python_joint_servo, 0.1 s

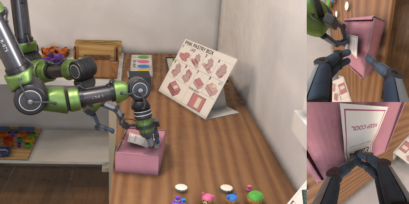R joints -11 13 85 -11 -88 -69, 594 -77 949, 27 51 -82, 1 85 53, 0, tips 0 -1 143, 12 7 146, -12 4 147. L joints -43 -3 109 -4 -100 33, 456 -42 997, 73 -12 -68, -67 11 -74, 33, tips 0 26 145, 12 -24 146, -12 -24 146. Torso joints 777. Base. Camera 530 -1617 1690, 3 93 -36, 100 -3 3
right.servo_j([-0.197, 0.221, 1.481, -0.195, -1.531, -1.211])
right.gripper.move(0.000)
right.move_thumb(0.000, -0.001, 0.143)
right.move_index(0.012, 0.007, 0.146)
right.move_middle(-0.012, 0.004, 0.147)
left.servo_j([-0.751, -0.051, 1.899, -0.073, -1.739, 0.578])
left.gripper.move(0.033)
left.move_thumb(0.000, 0.026, 0.145)
left.move_index(0.012, -0.024, 0.146)
left.move_middle(-0.012, -0.024, 0.146)
torso.move(0.777)
base.move(0.000, 0.000, 0.000)

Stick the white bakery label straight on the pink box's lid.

right.servo_j([-0.206, 0.219, 1.447, -0.212, -1.506, -1.196])
right.move_thumb(0.000, 0.000, 0.143)
right.move_index(0.012, -0.001, 0.145)
right.move_middle(-0.012, -0.001, 0.144)
left.servo_j([-0.730, -0.169, 2.079, -0.092, -1.776, 0.548])
left.gripper.move(0.048)
left.move_thumb(0.000, 0.037, 0.145)
left.move_index(0.012, -0.035, 0.146)
left.move_middle(-0.012, -0.035, 0.146)
torso.move(0.776)
